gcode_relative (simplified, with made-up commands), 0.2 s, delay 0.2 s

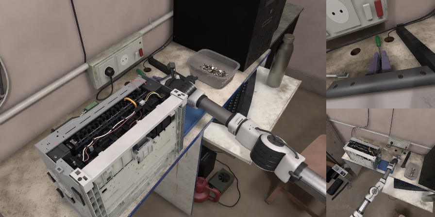R 1147 -227 779, 92 -24 -31, -25 -97 2, 7. Camera 543 493 1521, 44 -57 -70, -80 -60 -1

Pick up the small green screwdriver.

G91 G1 X-0.6 Y-0.2 Z0.6 A0.0 B0.0 C0.0 S0.4
